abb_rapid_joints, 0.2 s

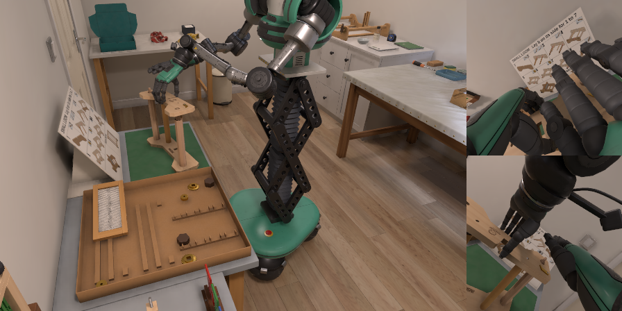R joints 14 36 -42 123 -10 -57 51, 476 -78 262, 46 9 -88, 86 18 47, 29, tips 56 104 74, 27 143 97, 5 153 102, -18 145 98, -39 121 88. L joints 40 12 -51 94 4 -95 64, 513 24 246, 1 1 -100, -96 -28 -1, 58, tips 15 -11 124, 21 -83 125, 4 -84 126, -13 -84 122, -28 -79 109. Torso joints 435. Base. Camera 643 1254 750, -26 -80 -54, -95 31 0
T_ROB_R: MoveAbsJ [13.9,36.1,-42.3,122.8,-9.7,-56.8,50.6], vmax, fine, tool0;
T_ROB_R: g_MoveTo 29.3;
T_ROB_R: Set_thumb [55.6,103.9,74.3];
T_ROB_R: Set_index [27.1,143.3,97.3];
T_ROB_R: Set_middle [4.7,153.0,102.4];
T_ROB_R: Set_ring [-17.9,144.5,97.6];
T_ROB_R: Set_little [-39.3,120.9,87.9];
T_ROB_L: MoveAbsJ [40.2,11.6,-51.1,94.3,3.7,-95.3,63.6], vmax, fine, tool0;
T_ROB_L: g_MoveTo 58.0;
T_ROB_L: Set_thumb [14.6,-10.6,124.3];
T_ROB_L: Set_index [21.2,-83.3,125.4];
T_ROB_L: Set_middle [3.9,-83.9,125.7];
T_ROB_L: Set_ring [-12.9,-84.1,121.8];
T_ROB_L: Set_little [-28.4,-79.0,109.1];
Set_torso [435.2];
Set_base [0.0,0.0,0.0];

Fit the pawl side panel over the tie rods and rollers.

T_ROB_R: Set_thumb [56.0,104.1,74.4];
T_ROB_R: Set_index [27.1,143.3,97.2];
T_ROB_R: Set_ring [-17.7,144.4,97.5];
T_ROB_R: Set_little [-40.3,122.8,85.2];
T_ROB_L: MoveAbsJ [39.6,11.8,-50.7,94.6,4.0,-94.5,64.0], vmax, fine, tool0;
T_ROB_L: g_MoveTo 43.1;
T_ROB_L: Set_thumb [16.4,-45.7,116.3];
T_ROB_L: Set_index [20.5,-64.0,122.2];
T_ROB_L: Set_middle [4.4,-72.9,124.3];
T_ROB_L: Set_ring [-13.1,-79.2,121.5];
T_ROB_L: Set_little [-27.7,-79.5,109.2];
Set_base [-0.1,0.0,0.0];
